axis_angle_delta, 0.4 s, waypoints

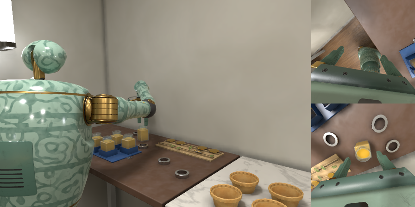R 640 -315 114, 0 0 -100, 82 57 0, 78. L 481 236 154, 0 -1 -100, 0 -100 1, 110. Base. Camera -772 -491 435, 99 7 -14, 6 -100 -2

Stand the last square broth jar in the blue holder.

right position: 0.1 0.1 -5.4; rotation: -0.86 -0.51 -0.07 0.5
left position: 0.0 0.0 0.0
base: 0.0 0.0 0.0
